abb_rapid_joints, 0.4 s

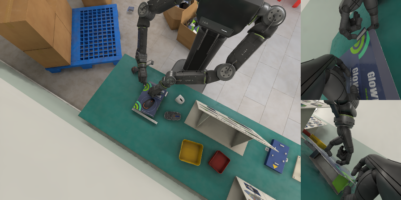R joints 18 54 -53 84 29 22 22, 528 -238 823, 57 40 -72, 58 42 70, 15, tips 14 20 90, 14 59 91, 6 37 62, -8 34 55, -18 32 50. L joints 58 -4 -87 59 30 -45 17, 570 -139 824, 29 18 -94, -55 83 -1, 12, tips 14 -22 90, 14 -56 91, 6 -37 62, -8 -34 55, -18 -33 50. Torso joints 765. Base. Camera 868 10 1776, -26 -16 -95, -51 86 -1
T_ROB_R: MoveAbsJ [17.7,54.1,-53.2,84.3,29.4,22.2,21.5], vmax, fine, tool0;
T_ROB_R: g_MoveTo 14.9;
T_ROB_R: Set_thumb [14.4,20.1,90.3];
T_ROB_R: Set_index [14.1,58.6,91.3];
T_ROB_R: Set_middle [5.6,36.7,62.2];
T_ROB_R: Set_ring [-8.3,34.0,55.0];
T_ROB_R: Set_little [-17.8,32.3,49.9];
T_ROB_L: MoveAbsJ [58.5,-3.6,-86.8,58.8,30.1,-45.4,16.7], vmax, fine, tool0;
T_ROB_L: g_MoveTo 12.2;
T_ROB_L: Set_thumb [13.9,-21.7,90.2];
T_ROB_L: Set_index [14.4,-56.1,91.0];
T_ROB_L: Set_middle [5.6,-36.8,62.4];
T_ROB_L: Set_ring [-8.1,-33.9,55.2];
T_ROB_L: Set_little [-17.8,-33.1,50.0];
Set_torso [765.3];
Set_base [0.0,0.0,0.0];

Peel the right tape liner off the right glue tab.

T_ROB_R: MoveAbsJ [17.9,54.1,-53.4,84.0,29.2,22.2,21.5], vmax, fine, tool0;
T_ROB_R: g_MoveTo 8.4;
T_ROB_R: Set_thumb [14.4,25.1,90.3];
T_ROB_R: Set_index [14.1,54.6,91.3];
T_ROB_R: Set_middle [5.6,36.8,62.3];
T_ROB_R: Set_ring [-8.3,33.9,55.0];
T_ROB_R: Set_little [-17.2,32.4,49.3];
T_ROB_L: MoveAbsJ [58.3,-3.8,-87.0,58.1,30.2,-45.1,16.4], vmax, fine, tool0;
T_ROB_L: g_MoveTo 15.1;
T_ROB_L: Set_thumb [14.9,-19.7,91.4];
T_ROB_L: Set_index [13.4,-58.1,93.2];
T_ROB_L: Set_middle [5.6,-36.9,62.5];
T_ROB_L: Set_ring [-8.2,-34.0,55.0];
T_ROB_L: Set_little [-17.6,-33.1,49.5];
Set_base [-0.1,0.0,0.0];
